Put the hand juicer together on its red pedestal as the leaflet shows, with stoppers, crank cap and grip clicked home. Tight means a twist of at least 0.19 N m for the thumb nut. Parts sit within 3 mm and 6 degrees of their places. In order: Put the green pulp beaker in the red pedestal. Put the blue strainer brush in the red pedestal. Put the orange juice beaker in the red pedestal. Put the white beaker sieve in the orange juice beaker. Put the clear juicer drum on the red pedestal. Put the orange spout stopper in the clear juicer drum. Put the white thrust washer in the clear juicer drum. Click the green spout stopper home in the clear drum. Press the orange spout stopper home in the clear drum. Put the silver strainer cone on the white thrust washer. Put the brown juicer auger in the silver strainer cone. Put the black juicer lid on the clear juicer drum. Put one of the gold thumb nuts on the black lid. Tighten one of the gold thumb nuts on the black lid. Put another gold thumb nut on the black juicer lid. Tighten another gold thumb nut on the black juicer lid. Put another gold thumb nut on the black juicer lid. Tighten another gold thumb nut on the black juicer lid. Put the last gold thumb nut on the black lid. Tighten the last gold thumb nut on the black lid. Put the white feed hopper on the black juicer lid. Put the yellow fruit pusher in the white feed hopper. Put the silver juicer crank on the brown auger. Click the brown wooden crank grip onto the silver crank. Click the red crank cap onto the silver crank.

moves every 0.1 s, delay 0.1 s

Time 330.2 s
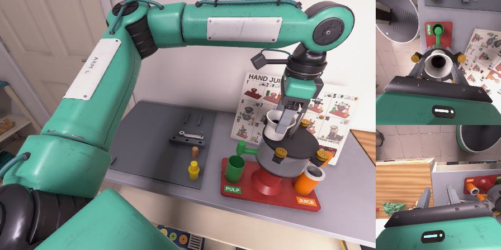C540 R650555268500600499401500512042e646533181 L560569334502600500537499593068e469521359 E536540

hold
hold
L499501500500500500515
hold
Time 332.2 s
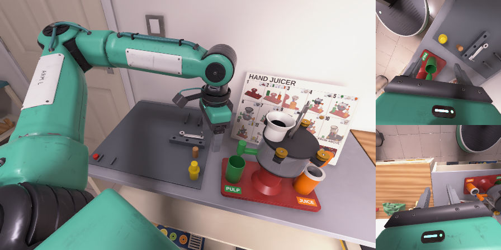C540 R650554268500600499401500512042e646533181 L513592338502600500475500597083e421534361 E536540

L477542501e479519497
L486537500e491517500
L494528499500500501500
L498518500
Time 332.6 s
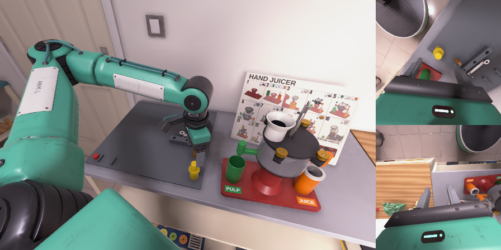C540 R650555268500600499401500512042e646533181 L506609339501600500473501596083e415542361 E536540

L499512499
L499507499
L499504499
hold
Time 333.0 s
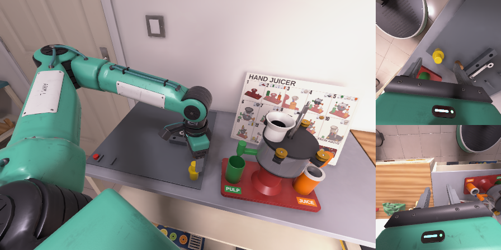C540 R650555268500600499401500512042e646533181 L506612339501600500473501596083e416543361 E536540

hold
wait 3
L501500499
hold
hold
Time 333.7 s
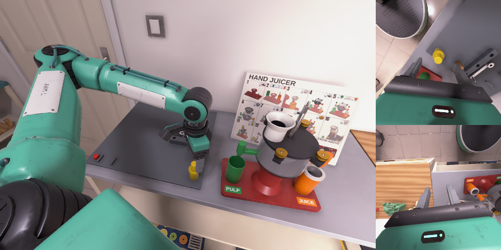C540 R650555268500600499401500512042e646533181 L506613339501600500473500596083e416543361 E536540

L499499500
hold
L499500499500500500460
L499507499500500499460
L499514500500500499460
L499516500500500500480
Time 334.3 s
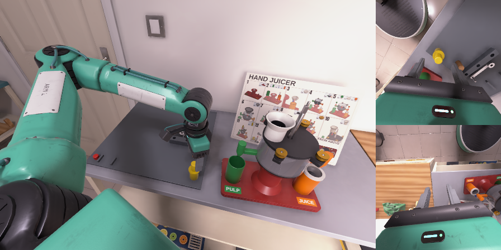C540 R650555268500600499401500512042e646533181 L506614339502600500473501596060e416544362 E536540

L499514500
L499511499
L499507499
L499505499
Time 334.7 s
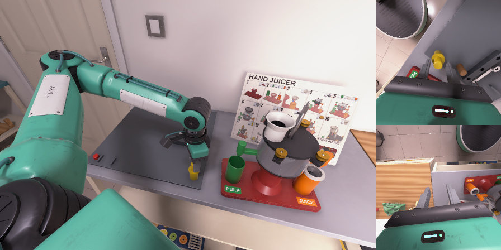C540 R650555268500600499401500512042e646533181 L506621339501600500473501596040e417547362 E536540

L500503500
L500501500
hold
hold
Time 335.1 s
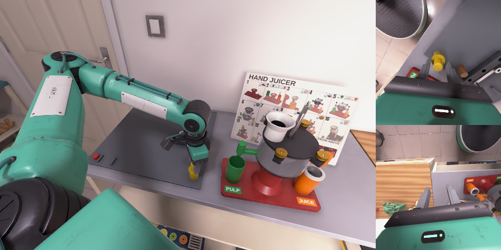C540 R650555268500600499401500512042e646533181 L506622339501600500473501596040e417548362 E536540

L499499499500500500473
hold
hold
hold
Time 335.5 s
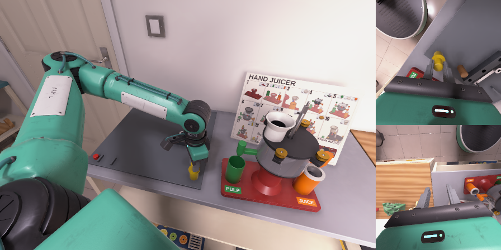C540 R650555268500600499401500512042e646533181 L506622339501600500473501596022e417548362 E536540

L499497500
L499489500e499494499
L499477499e499487497
L499463499
